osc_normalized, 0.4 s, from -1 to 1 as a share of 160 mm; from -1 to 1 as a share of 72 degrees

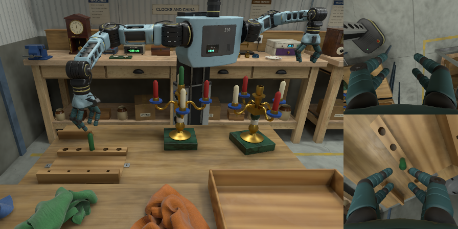R 169 -658 134, 0 1 -100, 49 -87 -1, 32, tips 18 -24 131, 19 25 131, -19 24 131, -19 -24 131. L 260 470 312, 0 0 -100, 57 82 0, 52, tips 19 34 131, 19 -34 131, -19 -34 131, -19 34 131. Base. Camera 1092 -750 574, -81 41 -42, 45 89 1

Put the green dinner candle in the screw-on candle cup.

[-0.007, -0.009, -0.012, 0.000, 0.000, 0.000, 0.42, 0.000, 0.000, 0.000, 0.000, 0.000, 0.000, 0.000, 0.000, 0.000, 0.000, 0.000, 0.000, 0.000, 0.000, 0.000, 0.000, 0.000, 0.000, 0.07, 0.000, 0.000, 0.000, 0.000, 0.000, 0.000, 0.000, 0.000, 0.000, 0.000, 0.000, 0.000, 0.000, 0.000, 0.000]
